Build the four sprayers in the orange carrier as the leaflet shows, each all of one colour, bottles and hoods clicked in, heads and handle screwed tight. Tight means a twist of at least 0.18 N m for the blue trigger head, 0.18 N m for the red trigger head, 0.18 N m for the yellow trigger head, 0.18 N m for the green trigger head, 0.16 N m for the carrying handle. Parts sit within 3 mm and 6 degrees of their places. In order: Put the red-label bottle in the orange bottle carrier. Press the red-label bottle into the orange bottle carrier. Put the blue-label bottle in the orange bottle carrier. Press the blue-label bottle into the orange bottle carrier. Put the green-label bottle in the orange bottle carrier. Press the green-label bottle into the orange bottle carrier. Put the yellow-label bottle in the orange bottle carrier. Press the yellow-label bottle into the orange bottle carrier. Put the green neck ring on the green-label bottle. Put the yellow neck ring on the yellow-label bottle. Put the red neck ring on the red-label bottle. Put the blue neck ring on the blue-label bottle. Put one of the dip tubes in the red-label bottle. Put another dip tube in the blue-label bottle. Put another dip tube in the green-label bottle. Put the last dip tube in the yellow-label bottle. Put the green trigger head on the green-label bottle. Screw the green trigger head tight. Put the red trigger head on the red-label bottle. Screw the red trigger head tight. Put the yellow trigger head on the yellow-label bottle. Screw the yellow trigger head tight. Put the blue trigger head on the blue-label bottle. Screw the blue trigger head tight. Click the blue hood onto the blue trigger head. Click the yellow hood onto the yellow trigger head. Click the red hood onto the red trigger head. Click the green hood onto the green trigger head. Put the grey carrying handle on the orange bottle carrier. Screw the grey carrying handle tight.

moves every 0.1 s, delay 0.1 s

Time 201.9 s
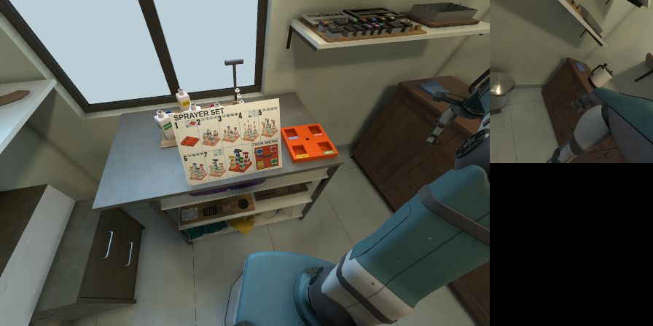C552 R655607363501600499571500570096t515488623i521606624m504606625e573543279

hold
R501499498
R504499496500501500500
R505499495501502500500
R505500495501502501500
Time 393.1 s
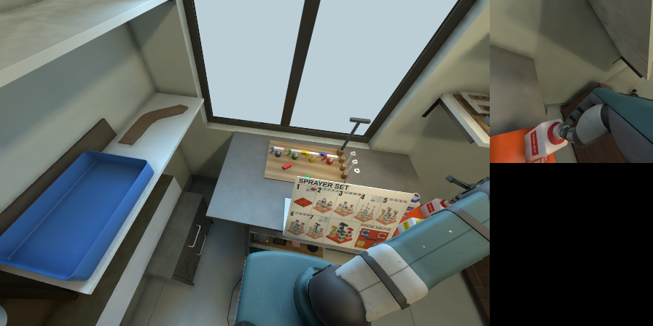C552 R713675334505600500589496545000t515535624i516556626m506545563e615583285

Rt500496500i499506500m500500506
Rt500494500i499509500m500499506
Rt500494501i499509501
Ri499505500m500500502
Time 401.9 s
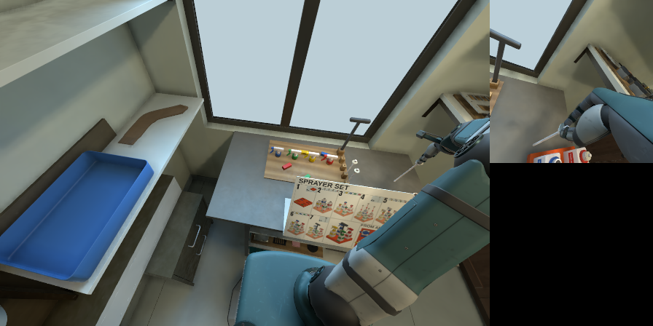C552 R669639357500600500578500562000t515536624i517555625m507545563e585552286

R530489461499508500500
R523494470499506500500
R515501480500504500500
R507503489
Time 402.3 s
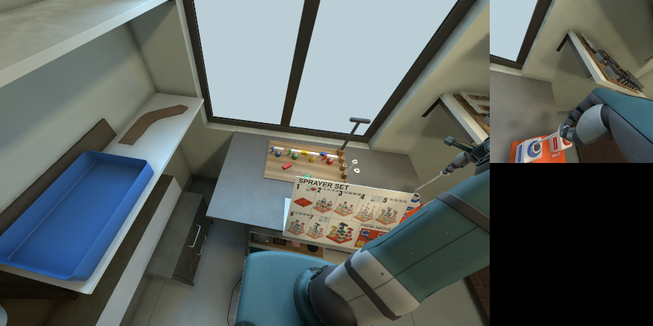C552 R680636344500600500584500554000t515536624i517555625m507545563e588551280

R503502496500501500500
R501500499
hold
R500501499
R503509499
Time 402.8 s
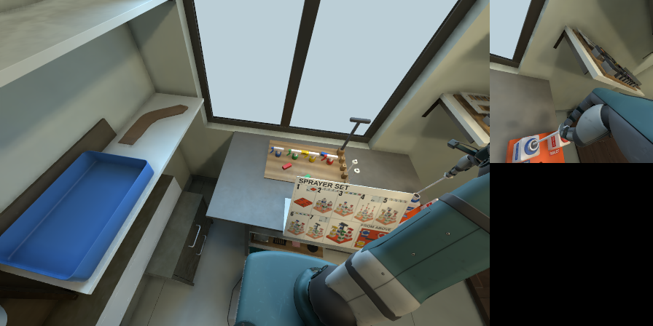C552 R681637342500600500585500553000t515536624i517555625m507545563e589551280

R505519499
R504529500500500499500
R500536500500499498500
R497540500500498497500t502510497i501491497
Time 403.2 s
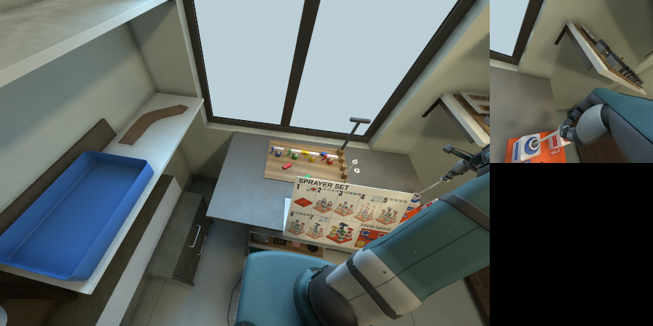C552 R682644341500600500585500553000t515536624i517555625m507545563e591554281

R496542500499497497500
R497542501499497498500
R497541501500498498500
R497534500500498498500
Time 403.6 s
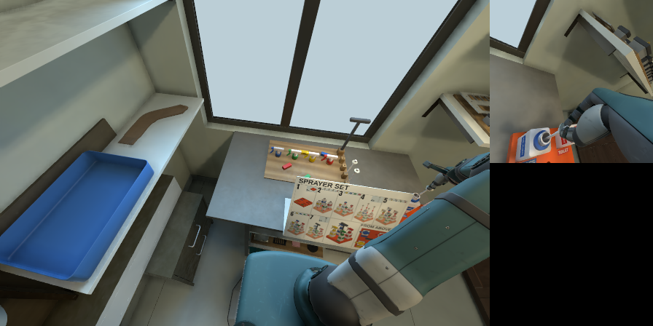C552 R681661341504600499583497556000t515536624i516555626m507545563e596559284

R498525500
R499518500
R499514500
R500508500
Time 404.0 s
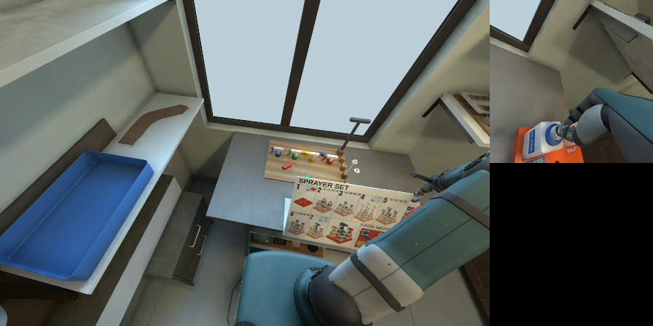C552 R681673342506600499582496558000t515536624i516555626m507545563e600564287

hold
R500500500
hold
Rt501508497i501493497
Rt500503499i500498499
Rt500499500i500501500
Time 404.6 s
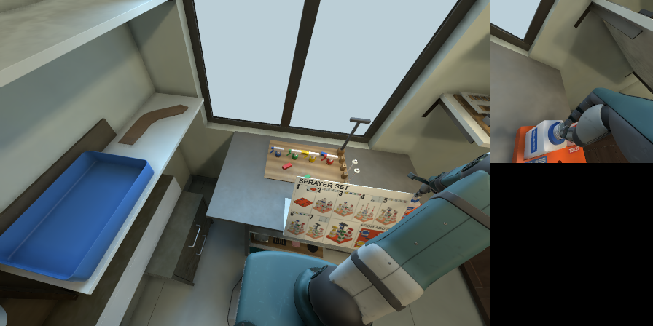C552 R681675342506600499582496557000t515536624i516555625m507545563e601565287

Rt500497500i500503500
Rt500495500i499505500
Rt500492500i499509500m500500502
Rt500496500i499507500m500499507
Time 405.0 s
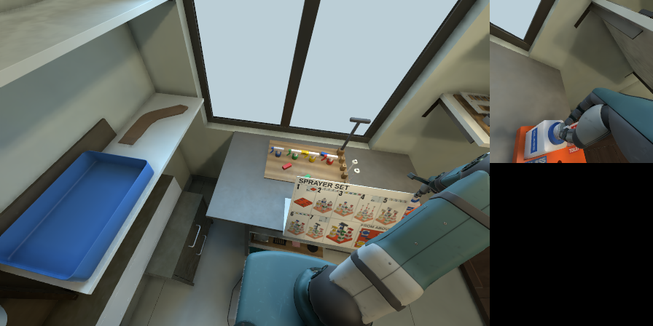C552 R681675342506600499582496557004t515533624i516558625m507545563e601565287

Rt500499500m500499505
Ri500501500m500498505
Rm499499504
hold
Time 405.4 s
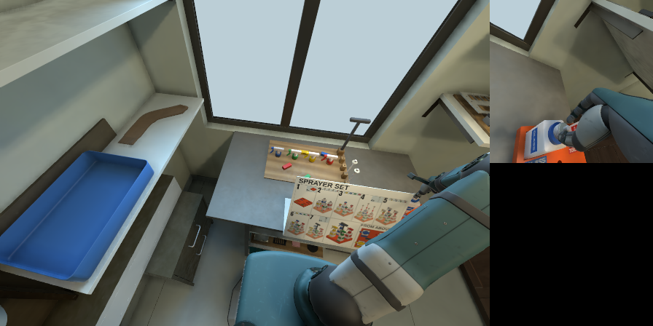C552 R681675342506600499582496557010t515529624i515565625m507543569e601565287

Rm500500502
Rm500501502
R499498500
R498491502
R495485505500499500500t500498500i500501500m500501501
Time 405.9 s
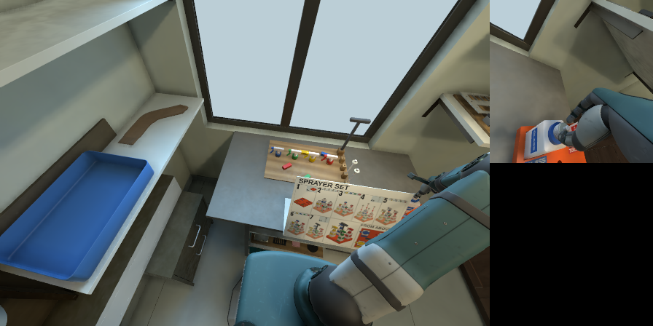C552 R681675342506600499582496557010t515529624i515565625m506543573e600565287

R493486507500498500500
R491491508500498500500i500501500m500500501
R486493514500497501500
R479491521500496501500
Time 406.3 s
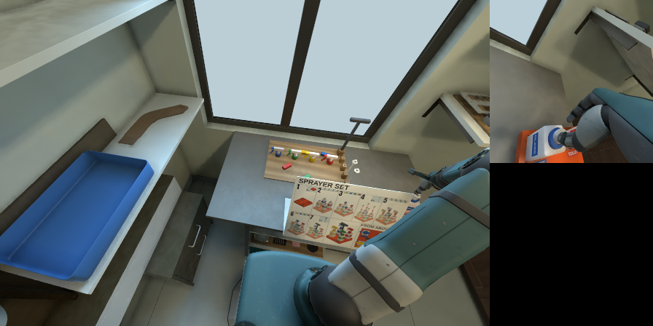C552 R678670344506600499580496559013t515527624i515566625m506544574e598562287

R470489530500494501500
R464489535500492501500
R465491535500492501500
R469494531500493501500
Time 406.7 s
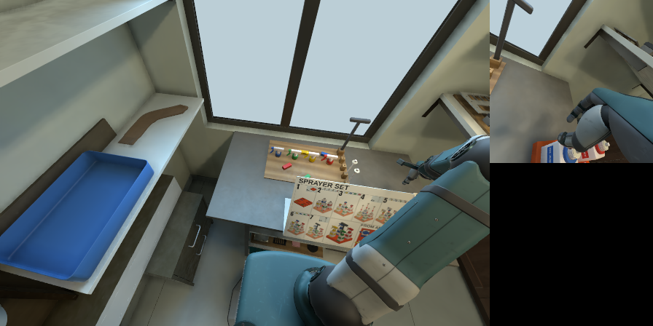C552 R667665355504600500575497566013t515527624i515566625m506543574e592559290

R477496523500495501500
R484498516500497501500
R484500516500497501500
R479501521500496501500
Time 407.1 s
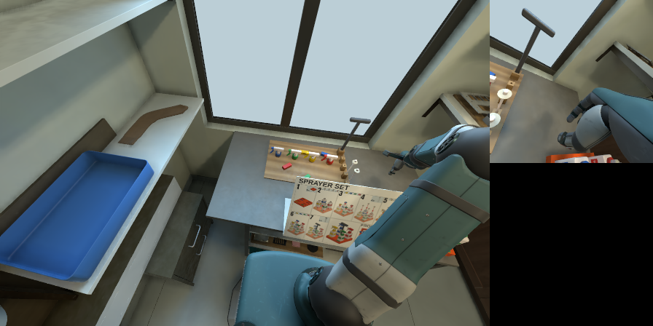C552 R657664365503600500570498572013t515527624i515566625m506543574e587558293

R470501530500494501500
R464502536500492501500
R461503538500492501500
R463505536500492501500
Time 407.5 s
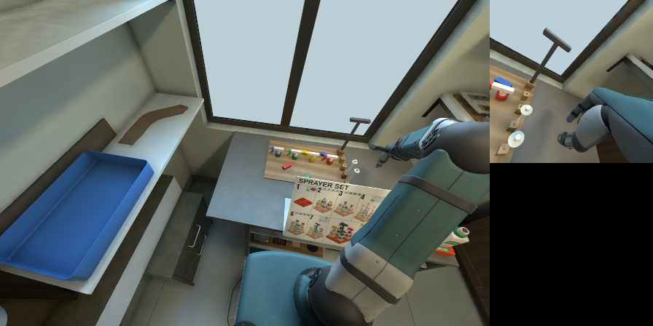C552 R645664376502600500563499577013t515527624i515566625m506543574e584559298

R472509527500494501500
R482511517500497501500
R491508508
hold
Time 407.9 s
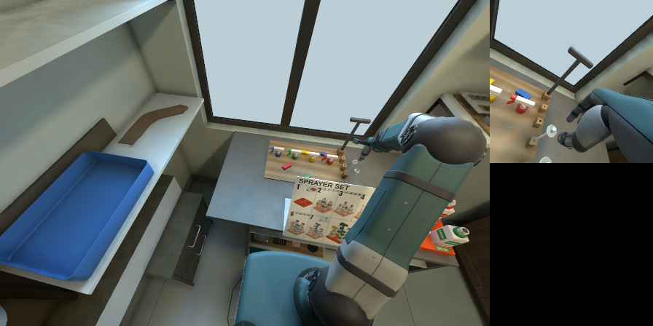C552 R634667387500600500556500583013t515527624i515566625m506543574e581562304

R498500501
hold
hold
hold
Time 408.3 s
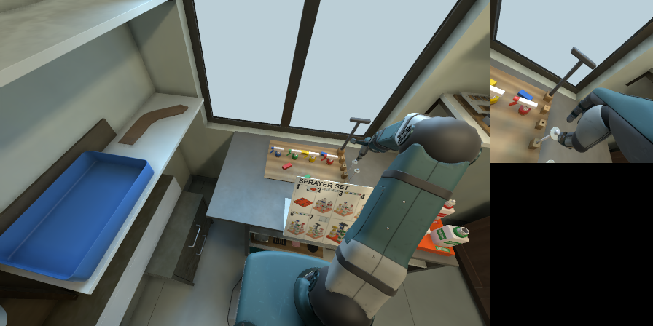C552 R633668388500600500556500583013t515527624i515566625m506543574e581562304

R500510500
R501520500
R501522500
R501517500
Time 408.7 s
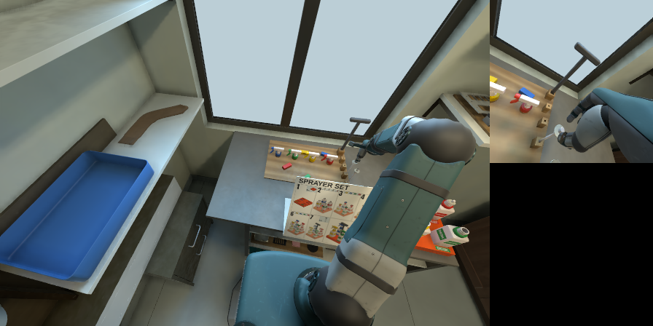C552 R633674388500600500556500583013t515527624i515566625m506543574e582564306

R500509500
hold
R500500500
Rt500505500i500495500
R500500500
